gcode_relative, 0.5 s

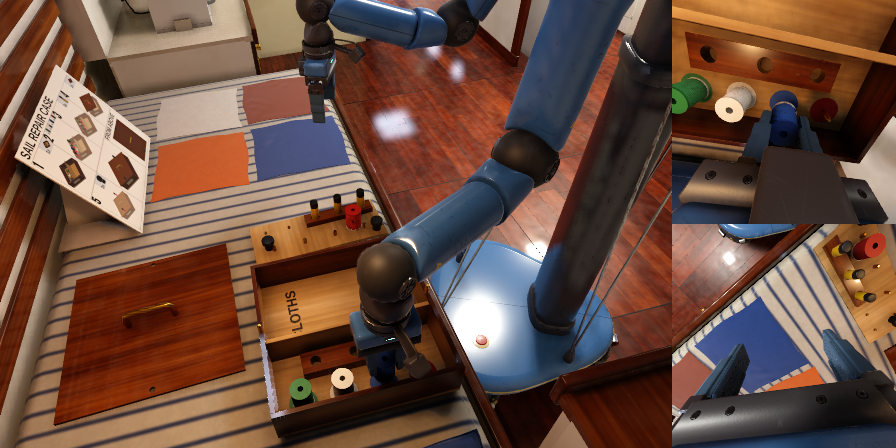R 532 3 937, 0 0 -100, 0 100 0, 94. L 316 552 807, 0 0 -100, -90 -43 0, 33. Base. Camera 271 922 1484, 19 -69 -70, -98 -21 -7

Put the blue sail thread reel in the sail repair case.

T2 G91 G1 X0.3 Y-0.2 Z-12.5 A0.0 B0.0 C0.0 S29.4
